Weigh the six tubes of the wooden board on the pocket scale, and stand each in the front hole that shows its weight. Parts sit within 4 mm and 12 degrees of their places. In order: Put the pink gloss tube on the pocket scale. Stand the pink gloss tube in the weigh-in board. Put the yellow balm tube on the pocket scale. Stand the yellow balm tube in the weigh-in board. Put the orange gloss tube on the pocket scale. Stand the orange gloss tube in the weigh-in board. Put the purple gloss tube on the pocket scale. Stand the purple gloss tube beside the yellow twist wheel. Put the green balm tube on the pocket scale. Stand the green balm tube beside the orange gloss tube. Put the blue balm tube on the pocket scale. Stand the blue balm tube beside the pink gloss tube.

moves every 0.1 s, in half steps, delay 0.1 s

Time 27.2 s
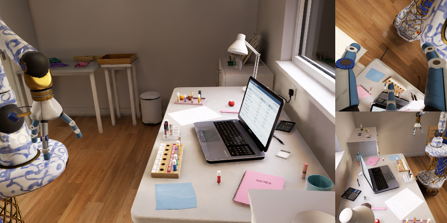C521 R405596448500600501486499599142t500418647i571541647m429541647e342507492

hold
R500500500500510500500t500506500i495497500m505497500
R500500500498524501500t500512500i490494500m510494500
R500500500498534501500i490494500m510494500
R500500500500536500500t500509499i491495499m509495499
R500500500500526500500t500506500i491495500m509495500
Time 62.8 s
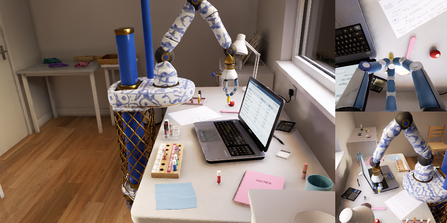C521 R584630648499600499561501579010t500488646i512507647m488507646e538501662

R593508542
R600510520
R604510500
R604510480
R601510468
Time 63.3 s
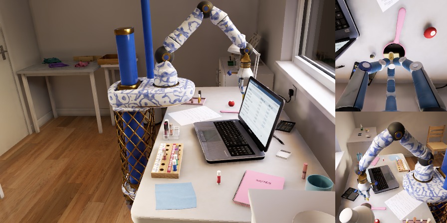C521 R610632658499600500561501579010t500488646i512507647m488507646e552514667

R599512458e552570481
R595512450
R581510434
R566508415
R540508401
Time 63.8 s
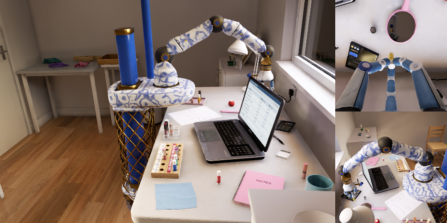C521 R636636646499600500561501580010t500488646i512507647m488507646e566534660

R518512396
R506524404
R501536422
R501540456
R500536484
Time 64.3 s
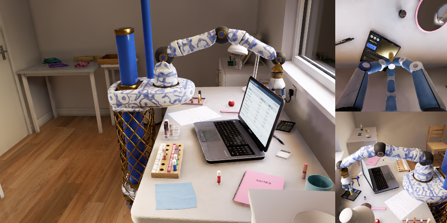C521 R642641622499600501560500580010t500488646i512507647m488507646e570547645

R500522498
hold
hold
hold
R500506500
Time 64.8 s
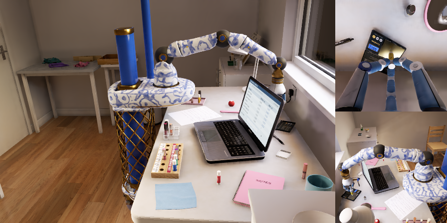C521 R642646620500600500561500580010t500488646i512507647m488507646e571550643

R500514500
R500516500
R500512500t500509496i486494492m513494493
Rt500503499i495498498m505498498
Rt500499500i501500500m499500500
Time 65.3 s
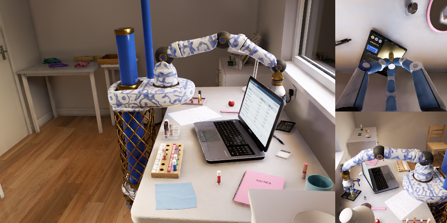C521 R642650620500600500561500580011t500488646i512507647m488507646e572552643

Rt500499500i501500500m499501500
Rt500498500i501501500m499501500
Rt500498499i501501499m498501499
Rt500494499i505503499m495503499
Rt500492500i507504500m493504500
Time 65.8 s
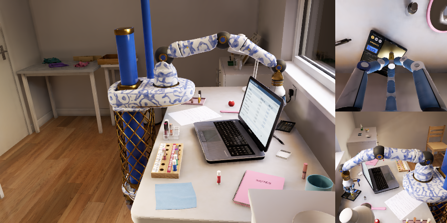C521 R642650620500600500561500580016t500485646i514508647m485508646e572552643

Rm495503500
R500500500t500495501m497502501
hold
Rt500499500
hold
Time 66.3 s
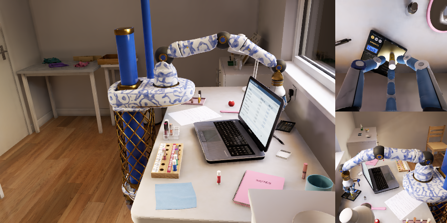C521 R642650620500600500561500580031t500477647i521512647m480512647e572552643

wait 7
Rt500505500i495497500m505497500
hold
Rt500505500i494497500m505497500
Rt500505500i494497499m505497499
Rt500505500i494497499m505497500
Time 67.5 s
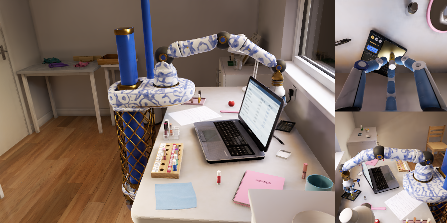C521 R642650620500600500561500580021t500482647i516509647m484509647e572552643

Rt500505500i495497500m505497500
Rt500505500i499500500m500501500
Rt500505500i500500499m500501499
Rt500502498i494497497m506497497
Rt500505497i488492494m513492494
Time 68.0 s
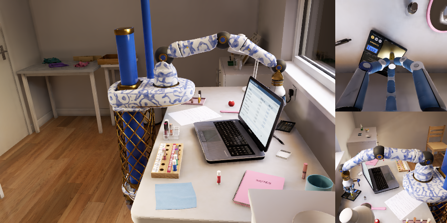C521 R642650620500600500561500580014t500488647i513508647m486508647e572552643

Rt500509494i482489490m519489490
Rt500512494i482490490m518490490
R500488500i482492490
R500470502
R500454518
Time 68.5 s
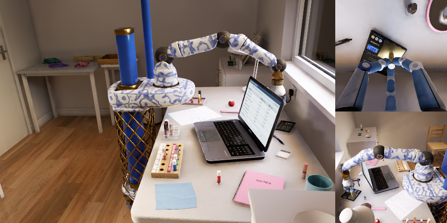C521 R642648620500600500561500580010t500488646i512506647m488506646e572552643

R499444544
R497450572
R494470592
R480486598e487460566
R456490593e477444566
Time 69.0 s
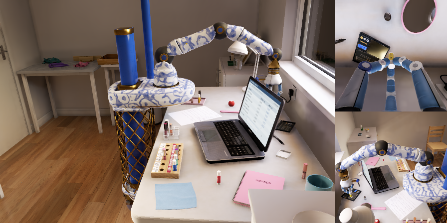C521 R641637637501600500560500580010t500488646i512506647m488506647e569540652

R432488579e463430551
R415488560
R405488546
R399488536
R395488526
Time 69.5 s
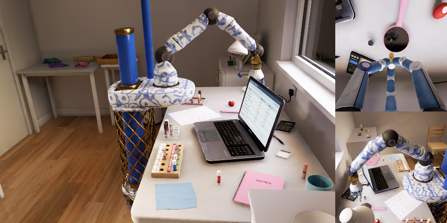C521 R620634655501600500561499579010t500488646i512506647m488506647e558521665

R396488514
R396488494
R398490474i482493490m518492490
R407492452
R417492434
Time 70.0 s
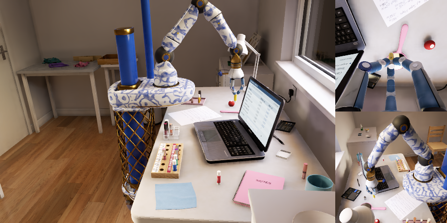C521 R591631654501600500561499580010t500488646i512506647m488506647e542505665

R423492425
R426494419e469478463
R430496417
R432496417
R434496415
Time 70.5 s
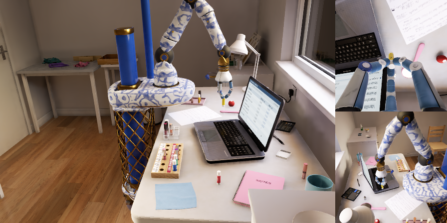C521 R571630633501600500561499579010t500488646i512506647m487506647e532498654

R436496413
R438498413
R438498411
R440500411
R442500411
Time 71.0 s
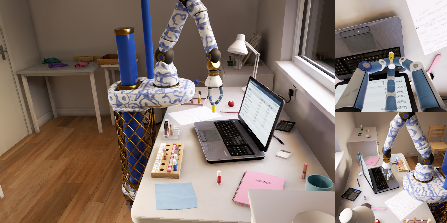C521 R553629609501600500561499579010t500488646i512506647m487506647e525496640

R442500411
R442500409
R442500409t500511494m519493490e491512456
R442500411
R442498411
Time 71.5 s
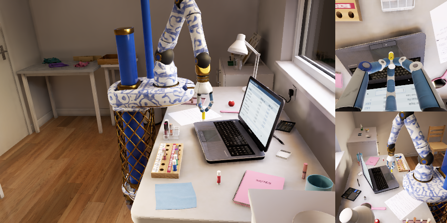C521 R537629584501600500561499580010t500489646i512506647m488507647e520498627

R440498409
R442500411500500502500
R442500411
R442500411
R442498411
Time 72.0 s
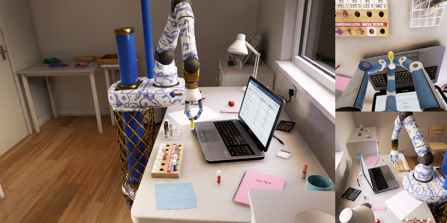C521 R520629559500600501561499580010t500489646i512506647m488507647e515503612

R442498411
R440500409
R442500411
R442500411e481544452
R442500411
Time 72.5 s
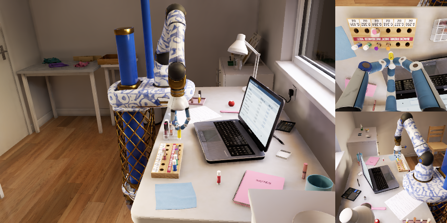C521 R504629534500600501561499580010t500489646i512506647m488507647e508513598

R442500411i481493489
R444508413
R446520413
R453540427
R467562449
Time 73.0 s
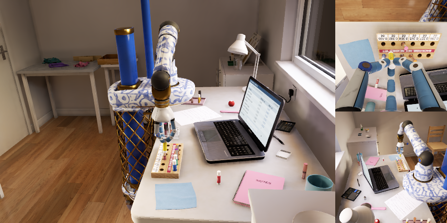C521 R488632510500600501560499580010t500489646i511507647m488507647e499530583

R483566472
R496552488
R502530498
R502512500
hold
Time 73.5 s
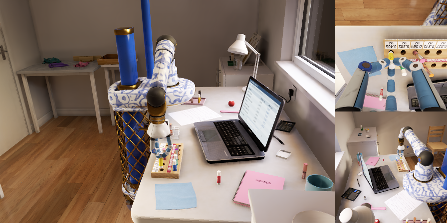C521 R485645505500600500560499580010t500489645i511507647m488507647e495544576

hold
hold
R502504502
R504508502
R504510500
R502512500
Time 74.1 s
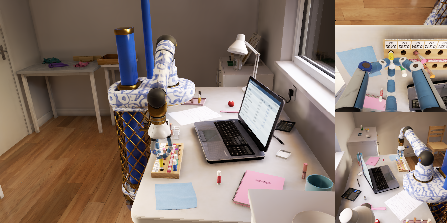C521 R485646505500600500561500580010t500489645i511507647m488507647e495545576

R500514500
R500512500
R500508500
hold
hold
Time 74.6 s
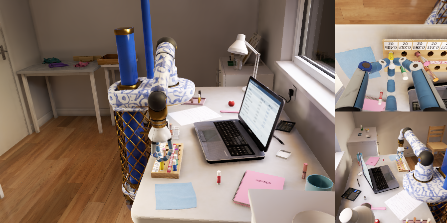C521 R486649505500600500561500580010t500489645i511507647m488507647e495547575

hold
R500508500
R500516500
R500516500
R502510500t500507496i485495492m515494492
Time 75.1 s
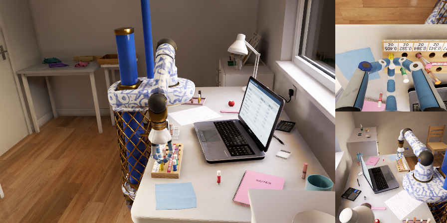C521 R485652505500600500561500580010t500489645i511507647m488507647e495548575

Rt500502499i495498498m505498498
Rt500499500i501500500m499500500
R500502500t500499500i501501500m499501500
Rt500498500i501501500m499501500
Rt500498500i501501500m498501500
Rt500494500i505503499m495503499
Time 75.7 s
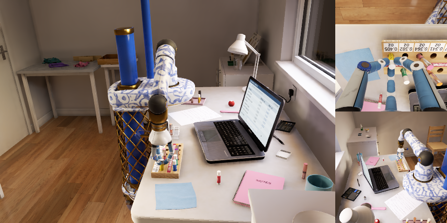C521 R486653505500600500561500580014t500487646i513508647m486508647e495549575

Rt500493500i505503499
Rt500494501
Rm499501500
R500494500
R500476500
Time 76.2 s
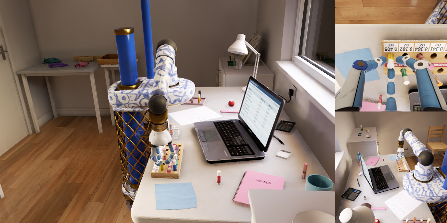C521 R486653505500600500561500580027t500479647i518511646m481511646e495549575

R502456504t500498500i501501500m499501500
R514448526
R529452551
R543472571e539426539
R548494583
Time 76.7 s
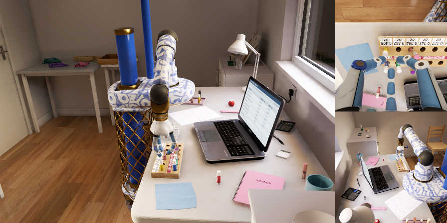C521 R489642510500600499561500580030t500477647i519512646m480511646e498537579

R550504585
R547506579
R537510561
R525514542
R512510520
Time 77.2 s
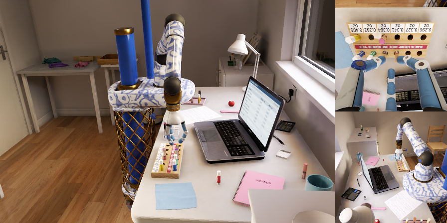C521 R500643530500600499561501580030t500477647i520512646m480512646e507523589

R504502506
hold
hold
R500516500
R500532502
